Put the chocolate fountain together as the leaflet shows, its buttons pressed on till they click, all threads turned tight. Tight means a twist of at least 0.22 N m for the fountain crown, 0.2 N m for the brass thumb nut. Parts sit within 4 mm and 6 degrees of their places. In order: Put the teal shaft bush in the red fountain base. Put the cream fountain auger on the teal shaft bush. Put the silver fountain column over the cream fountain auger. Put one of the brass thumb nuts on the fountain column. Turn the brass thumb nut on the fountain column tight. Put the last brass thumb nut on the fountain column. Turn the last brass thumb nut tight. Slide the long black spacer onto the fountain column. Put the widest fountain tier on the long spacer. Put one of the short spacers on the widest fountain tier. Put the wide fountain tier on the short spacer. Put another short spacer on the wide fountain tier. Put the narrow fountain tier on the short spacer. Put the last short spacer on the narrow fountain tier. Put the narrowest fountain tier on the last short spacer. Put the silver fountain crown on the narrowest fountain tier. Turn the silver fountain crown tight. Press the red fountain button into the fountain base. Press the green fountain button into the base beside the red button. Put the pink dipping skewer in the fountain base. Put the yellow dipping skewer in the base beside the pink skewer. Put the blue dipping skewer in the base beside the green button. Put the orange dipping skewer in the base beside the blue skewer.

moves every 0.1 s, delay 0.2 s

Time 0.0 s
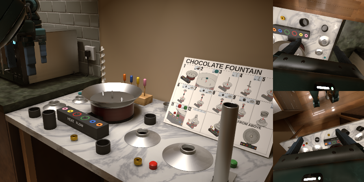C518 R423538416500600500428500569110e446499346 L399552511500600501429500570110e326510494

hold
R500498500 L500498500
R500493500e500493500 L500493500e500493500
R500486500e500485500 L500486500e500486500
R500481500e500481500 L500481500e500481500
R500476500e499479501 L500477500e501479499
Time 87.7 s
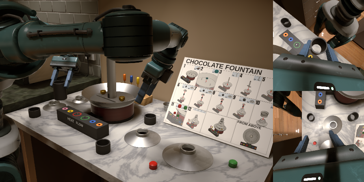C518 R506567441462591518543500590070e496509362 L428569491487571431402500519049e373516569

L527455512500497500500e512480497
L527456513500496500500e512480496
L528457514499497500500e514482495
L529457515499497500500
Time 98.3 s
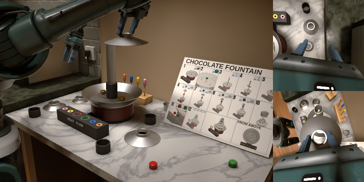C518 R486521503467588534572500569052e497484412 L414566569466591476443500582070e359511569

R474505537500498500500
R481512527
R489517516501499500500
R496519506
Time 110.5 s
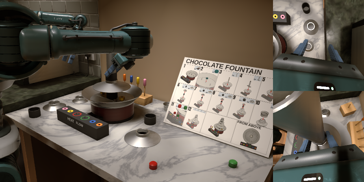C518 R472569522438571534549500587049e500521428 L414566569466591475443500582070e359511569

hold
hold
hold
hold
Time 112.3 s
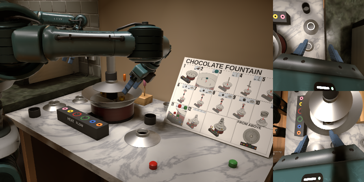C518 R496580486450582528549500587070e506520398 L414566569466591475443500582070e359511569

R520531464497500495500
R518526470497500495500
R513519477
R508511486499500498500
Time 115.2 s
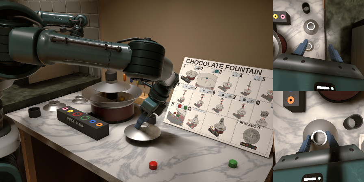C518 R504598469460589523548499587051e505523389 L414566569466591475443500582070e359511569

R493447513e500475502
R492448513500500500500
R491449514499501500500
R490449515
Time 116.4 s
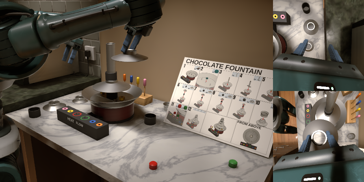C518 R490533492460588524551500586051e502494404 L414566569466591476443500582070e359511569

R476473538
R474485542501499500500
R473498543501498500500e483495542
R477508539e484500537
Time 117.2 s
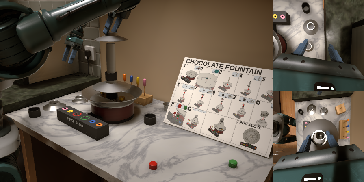C518 R472526522459588522548500588051e491490435 L414566569466591475443500582070e359511569

R501504499
hold
hold
R499501500500500499508
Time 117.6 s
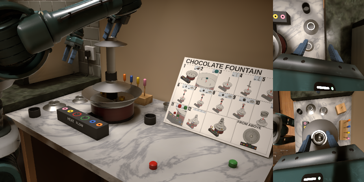C518 R472530522459588523548500587051e492491435 L414566569466591475443500582070e359511569

R499504499499500499500
R499505499499500499500
R500506500
R500510500
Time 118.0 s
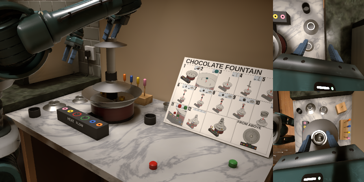C518 R472531522460589522549500587051e492491435 L414566569466591475443500582070e359511569

R500516500
R500525500502500504500
R500533500504500508500
R501539500506500510500
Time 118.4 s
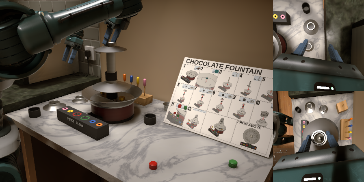C518 R471539522458588523548500588051e494496434 L414566569466591475443500582070e359511569

R501541499506500511500
R500537499504500508500
R500530500503500504500e504518496
R499522501
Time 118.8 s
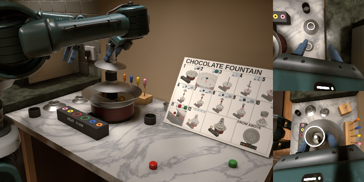C518 R472556522446579529548501587051e499510430 L414566569466591475443500582070e359511569

R500516500
R500509500
hold
hold
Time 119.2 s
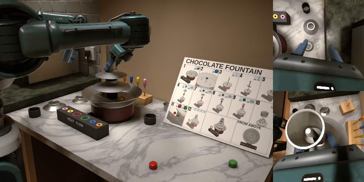C518 R472563522445578531548500588051e499514430 L414566569466591475443500582070e359510569

R500501500499500501517
hold
R500500500500500500500
hold
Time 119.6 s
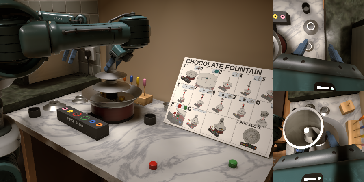C518 R472563522445578530548501587062e499514430 L414566569466591475443500582070e359510569

hold
hold
R501498499
R506488496
R512479493
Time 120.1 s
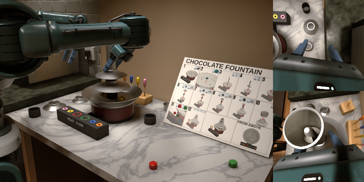C518 R472563522445578530548500587068e499514430 L414566569466591475443500582070e359510569

R523483488499502499500
R531494483499504498500
R536509480499505497500
R537522479498506497500
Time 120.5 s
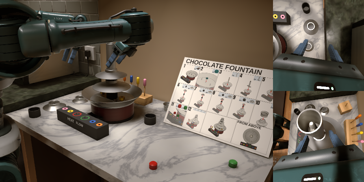C518 R479557518446578531550500586068e501511424 L414566569466591475443500582070e359510569

R536530480498506497500
R534533481498506497500
R532534482498506498500
R531536482498506497500e503512491
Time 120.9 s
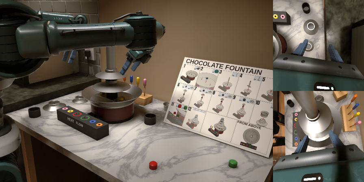C518 R493565510452581533557500582068e503514418 L414566569466591475443500582070e359510569

R529538484498505497500e501512493
R527539486498505497500
R525540488497505497500
R522538490498505498500
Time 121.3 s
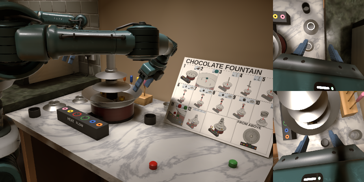C518 R507581502458584535564500577068e504520413 L414566569466591475443500582070e359511569

R516529494499504498500
R511520496499502498500
R505510498499501499500
hold
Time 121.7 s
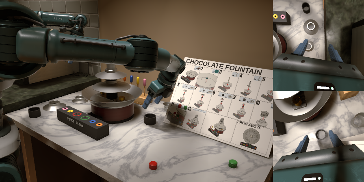C518 R517598497464586535569500572068e503528414 L414566569466591475443500582070e359511569

hold
R500500500
R500501501500500500492
R499508503
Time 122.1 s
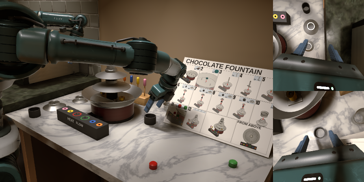C518 R518599497464587535570500572068e503529415 L414566569466591475443500582070e359511569

R496516505
R495520506
R496520506
R497518504
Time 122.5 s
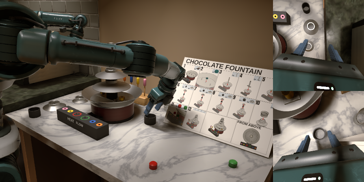C518 R517605499464587535570500572060e502532418 L414566569466591475443500582070e359511569

R497515503
R499508501
hold
R500500500
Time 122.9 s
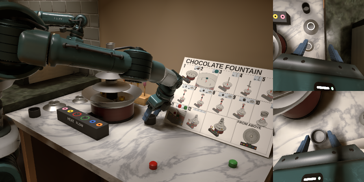C518 R516611500464587535570500572060e500536420 L414566569466591475443500582070e359511569

hold
R500500500500500500460
R500500500500500500460
R500500500500500500460
R500500500500500500490
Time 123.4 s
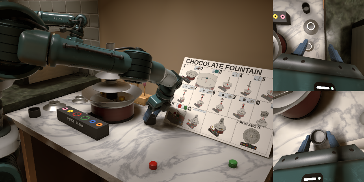C518 R516611500464587535570500572051e500536420 L414566569466591475443500582070e359511569

R499498500500500500490
R499485500500500500490
R499470500
R497457500
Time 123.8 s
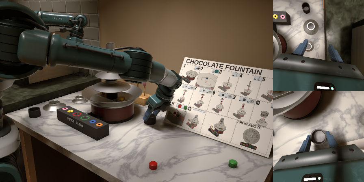C518 R515609500464587535570500572049e501535419 L414566569466591475443500582070e359511569

R494450500e508468488
R493447501
R492447501
R491447501
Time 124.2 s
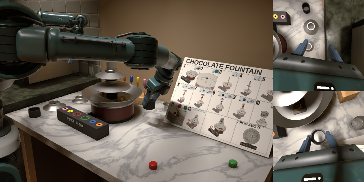C518 R513588500465587535570500572049e504522414 L414566569466591475443500582070e359511569

R491447501
R491447502
R491447503
R490448503e496472500
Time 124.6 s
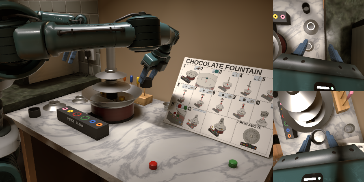C518 R509564501464587535570500572049e504510411 L414566569466591475443500582070e359511569

R488448504
R486448505
R484450508
R479456513
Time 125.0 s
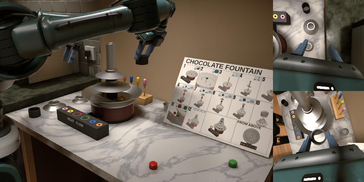C518 R504541503464587535570500572049e502499411 L414566569466591475443500582070e359511569

R472463518
R464475524
R459486527500499499500e488485522
R456494527e488488522
